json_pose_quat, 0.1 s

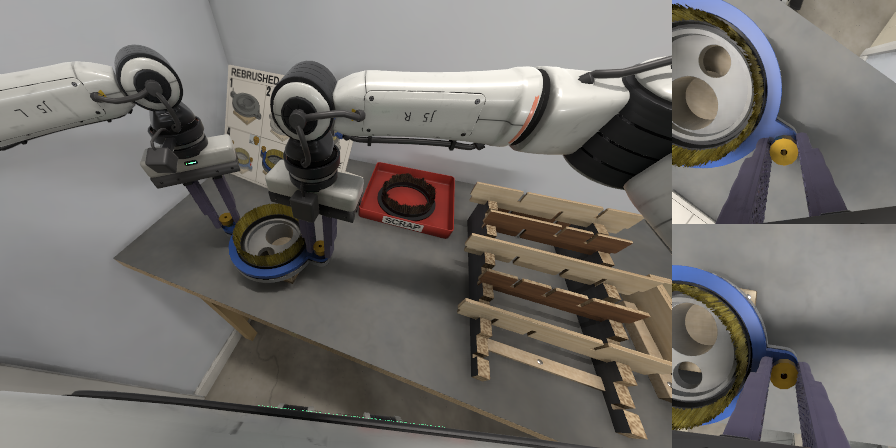R 390 58 96, 0 0 -100, -25 -97 0, 25. L 446 267 95, 0 0 -100, -45 89 0, 27. Base. Head 5 49. Camera 148 7 446, 65 6 -76, 9 -100 0
{"right": {"position": [0.390, 0.058, 0.096], "rotation": [0.000, -0.992, 0.127, -0.001], "gripper": 0.025}, "left": {"position": [0.446, 0.267, 0.095], "rotation": [0.001, 0.231, -0.973, 0.001], "gripper": 0.027}, "base": [0.000, 0.000, 0.000], "head": [0.089, 0.856]}

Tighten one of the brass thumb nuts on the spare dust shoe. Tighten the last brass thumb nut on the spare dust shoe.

{"right": {"position": [0.390, 0.059, 0.096], "rotation": [0.001, -0.991, 0.134, -0.001], "gripper": 0.040}, "left": {"rotation": [0.001, 0.226, -0.974, 0.000], "gripper": 0.036}, "head": [0.087, 0.856]}
